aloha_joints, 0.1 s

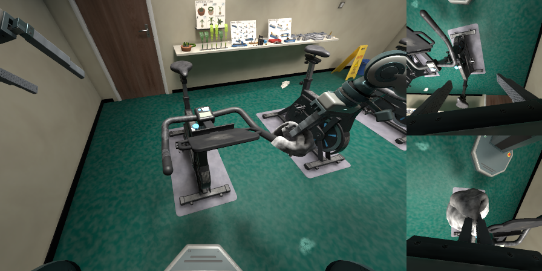R joints 95 74 -84 121 104 -80 33, 501 -337 1126, 11 32 -94, -26 92 29, 11. L joints 99 71 -54 120 -81 104 -116, 509 395 1325, 45 -12 -89, -18 96 -22, 128. Torso joints 787. Base. Head 0 47. Camera 134 -1 1511, 68 0 -73, 0 -100 0
[1.726, 1.247, -0.940, 2.089, -1.410, 1.816, -2.032, 1.00, 1.651, 1.290, -1.461, 2.107, 1.822, -1.395, 0.581, 0.08, 0.787, 0.000, 0.000, 0.000, 0.000, 0.820]

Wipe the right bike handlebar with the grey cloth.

[1.729, 1.247, -0.939, 2.088, -1.408, 1.819, -2.031, 1.00, 1.804, 1.155, -1.436, 2.090, 1.831, -1.585, 0.720, 0.04, 0.786, 0.000, 0.000, 0.000, -0.001, 0.820]
